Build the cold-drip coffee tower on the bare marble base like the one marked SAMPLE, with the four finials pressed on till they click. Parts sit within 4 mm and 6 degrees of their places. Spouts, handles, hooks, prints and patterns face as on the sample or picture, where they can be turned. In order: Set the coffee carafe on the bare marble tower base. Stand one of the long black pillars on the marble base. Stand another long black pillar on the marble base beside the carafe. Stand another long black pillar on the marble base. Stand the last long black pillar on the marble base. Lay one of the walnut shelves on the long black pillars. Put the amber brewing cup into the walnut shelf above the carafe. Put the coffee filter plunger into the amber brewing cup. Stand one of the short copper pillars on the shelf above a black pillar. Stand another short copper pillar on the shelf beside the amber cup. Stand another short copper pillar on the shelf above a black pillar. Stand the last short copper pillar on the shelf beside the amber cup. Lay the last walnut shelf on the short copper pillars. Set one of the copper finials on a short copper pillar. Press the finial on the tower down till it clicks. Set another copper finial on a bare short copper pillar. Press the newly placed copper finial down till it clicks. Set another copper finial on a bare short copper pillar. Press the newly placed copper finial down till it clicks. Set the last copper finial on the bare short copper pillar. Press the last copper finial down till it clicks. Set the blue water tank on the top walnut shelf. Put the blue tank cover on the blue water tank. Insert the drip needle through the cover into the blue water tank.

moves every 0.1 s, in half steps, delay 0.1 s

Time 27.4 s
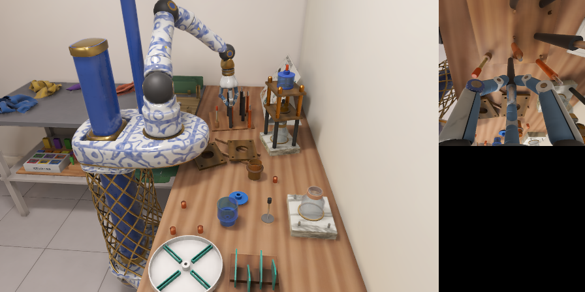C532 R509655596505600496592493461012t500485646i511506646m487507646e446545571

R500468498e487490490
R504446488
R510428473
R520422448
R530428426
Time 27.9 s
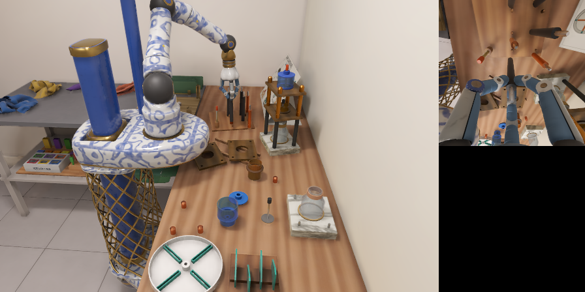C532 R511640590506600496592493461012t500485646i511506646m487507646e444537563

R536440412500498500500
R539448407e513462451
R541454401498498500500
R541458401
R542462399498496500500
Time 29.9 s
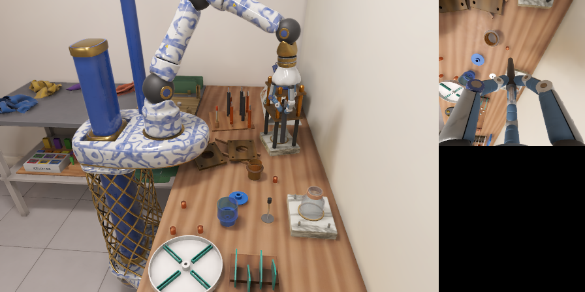C532 R558611480506600497596494473012t500485646i511506646m487507646e485527524

R544500397500496498500e569534456
R542502395500496500500e567538445
R542506397498496500500e564544441
R542510397498496498500e561548434
R542514397498496498500
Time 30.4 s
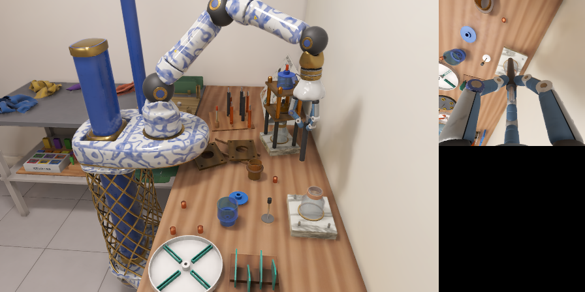C532 R568612455506600497597494476012t500485646i511506646m487507646e504539509

R542520397i483489489m518491489
R544528399498498498500
R543534403498496500500
R540546409
R537560417500498498500
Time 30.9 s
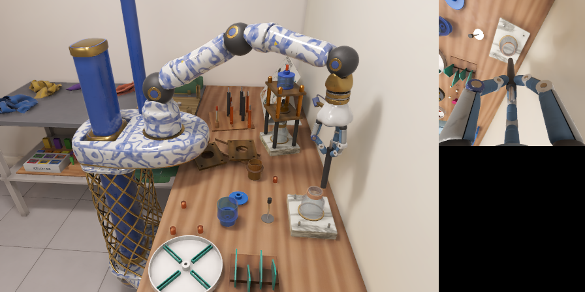C532 R579620428505600497598494479012t500485646i511506646m488507646e516558484

R530572434500498498500
R521576453498498498500
R514560478498498498500
R507540493
R504518499
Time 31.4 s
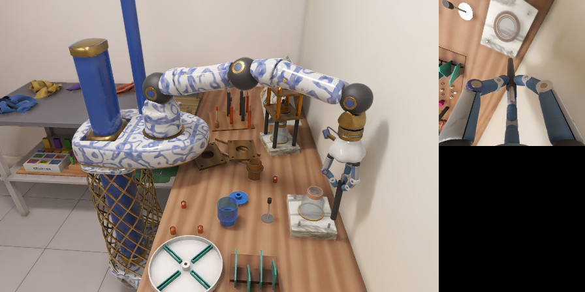C532 R584636417506600497598494480012t500485646i511506646m488507646e518575470

hold
hold
hold
hold
R501508508
R502518514502500502500
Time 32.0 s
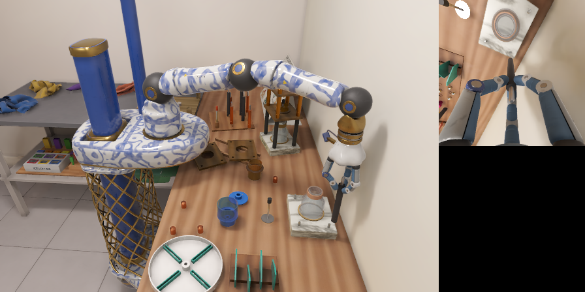C532 R584639418506600497598494480012t500485646i511506646m488507646e518574471

R502526516503500505500
R502530514
R501526508502500502500
R501520504
R500522500t500514493i483490490
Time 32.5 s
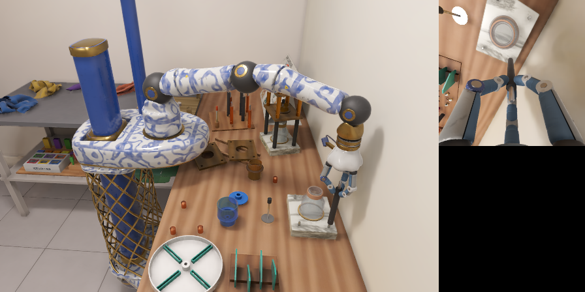C532 R585645421503600499598496480012t500485646i511506646m488507646e519578472

R500522500
R500522500
R500524500
R500518500
hold
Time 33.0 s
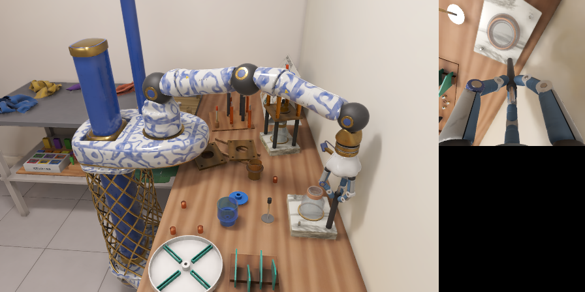C532 R585649421504600499598496480011t500486646i511506646m488508645e520579472

R500510500
hold
Rt500510495i487492493m513492493
Rt500504498i495497498m505497498
Rt500499500i501500500m499500500
Rt500499500i501501500m499501500
Rt500498500i501501500m499501500
Rt500498500i502501500m499501500
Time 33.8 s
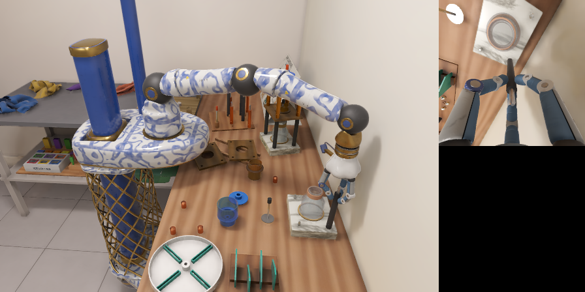C532 R585650421504600499598496480016t500483646i513508647m486509646e520579472

Rt500494500i506504500m495503500
Rt500494500i507504500m494503500
hold
Rt500498501
Ri502501500
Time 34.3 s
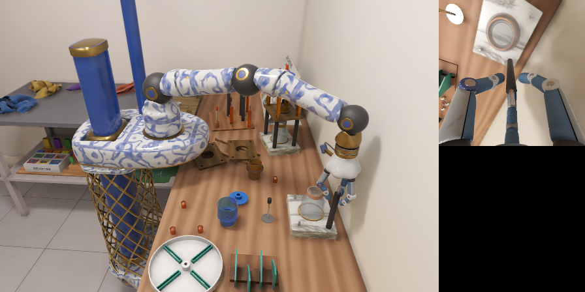C532 R585650421504600499598496480031t500477647i520512647m480512646e520579472

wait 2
R500486500
R500470500
R500444500
R497426504e493476503
R485426518
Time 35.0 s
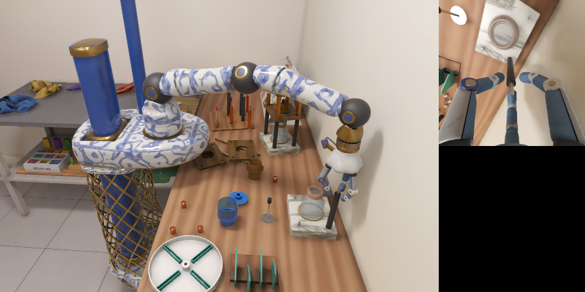C532 R585641421504600499598496480031t500477647i521512647m480512646e519576472

R472436538
R456446562500502500500
R446456577
R440464588500502502500
R439472594500504502500e459420599
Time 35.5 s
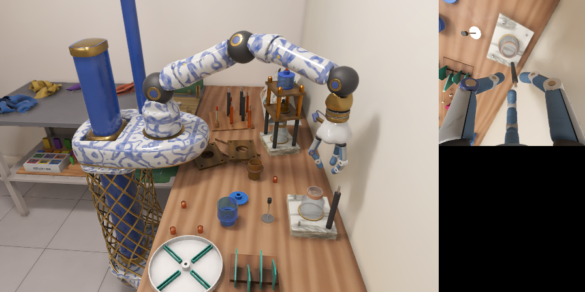C532 R573626438504600499598495480031t500477647i521512647m479512646e513551495

R441476596500504502500e452432590
R445478597500504502500e445440579
R446482599502504502500e440446572
R448484601502504502500
R450486602501504504500
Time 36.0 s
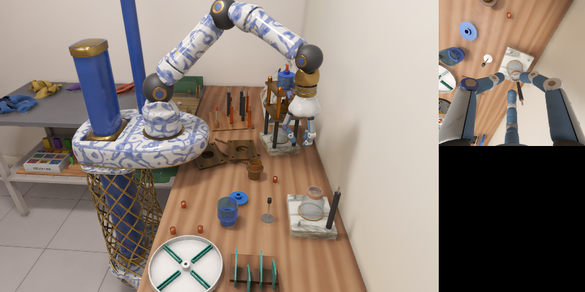C532 R558621464504600499597495476031t500477647i521512647m479512646e498534516

R454486602501504504500
R458488605502504502500
R459490607502504502500e429470542
R461492607500506502500e434476536
R466494606e435478529
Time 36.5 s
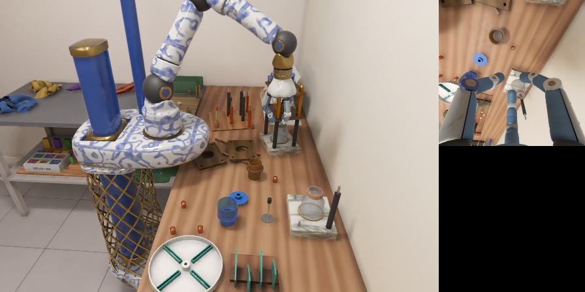C532 R546618492503600499596497473031t500477647i521512647m479512646e478524528

R467494608502504500500e440482523
R469494609504504501500
R471496611502504502500
R473498611502504502500
R477500610502504500500
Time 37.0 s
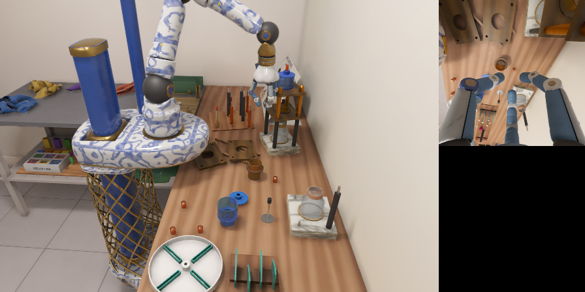C532 R538617519502600499595497469031t500477647i521512647m479512646e463521533

R479502610502504500500
R481502612502504502500e478514541
R483504613502504502500e481518546
R483506613502504500500e485520546
R487508611504504501500e489522547
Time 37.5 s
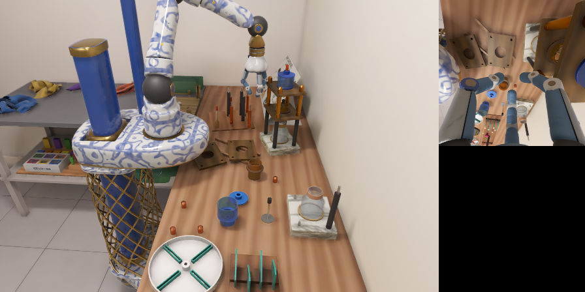C532 R532618552502600499594498465031t500477647i521512647m479512646e457524544

R489510612504504501500
R491512612502504500500
R491514612
R493516610502502500500
R497520611502504500500e506548555
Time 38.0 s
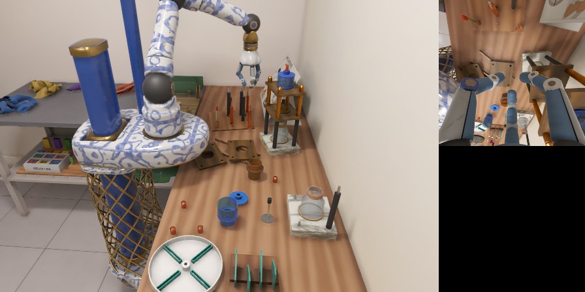C532 R530621579501600499593499462031t500477647i521512647m479512646e456533558

R497526611502504500500e507554558
R498532609e512556552
R498538605502502500500e517556547
R496544594e518556543
R496548580504502501500e515554535
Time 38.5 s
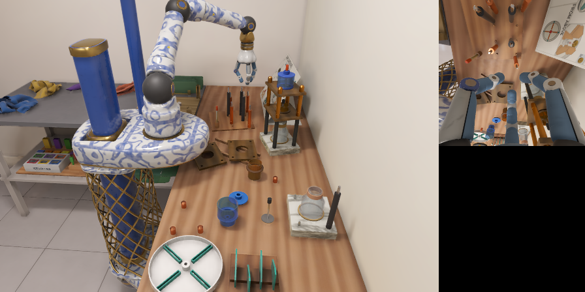C532 R528629608500600499591499459031t500477647i521512647m479512646e459549572

R498540552
R500528528
R500514510
hold
hold
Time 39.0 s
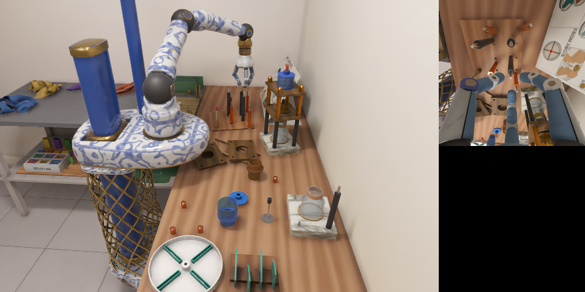C532 R527637618500600500591500459031t500477647i521512647m479512646e461555576

hold
hold
hold
R499510494
R496524487
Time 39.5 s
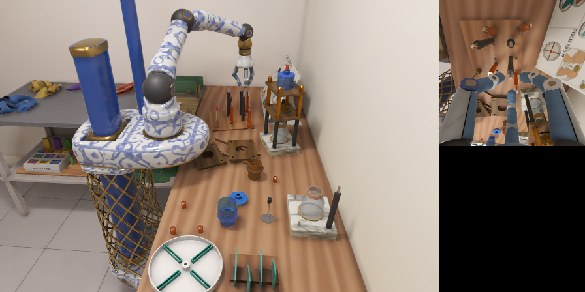C532 R527638617500600500591500459031t500477647i521512647m479512646e461555575

R496540489
R497550493
R499554496
R500552498
R500542500
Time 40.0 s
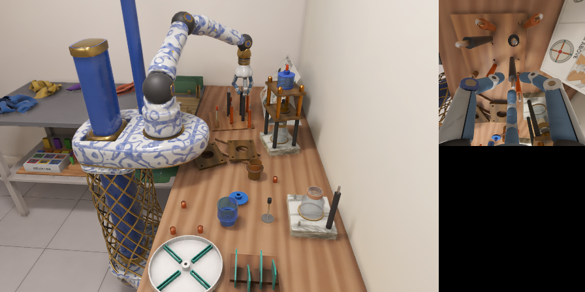C532 R527651616500600500591500459031t500477647i521512647m479512646e462558578

R500528500
R500514498
hold
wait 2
Rt500505500i496497500m503498501
hold
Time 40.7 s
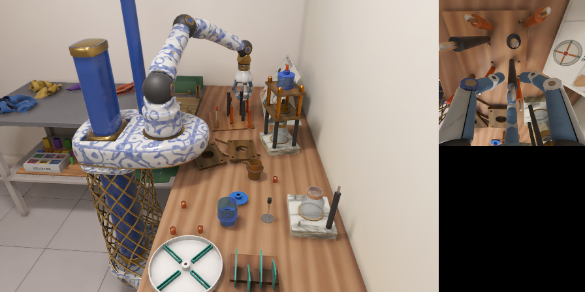C532 R527655616500600500591500459030t500478647i520512647m480512646e462560578

Rt500506500i496498500m504498500
Rt500505500i495498500m505497500
Rt500505500i495498500m505497500
Rt500505500i495497500m505497500
Rt500506500i495497500m505497500
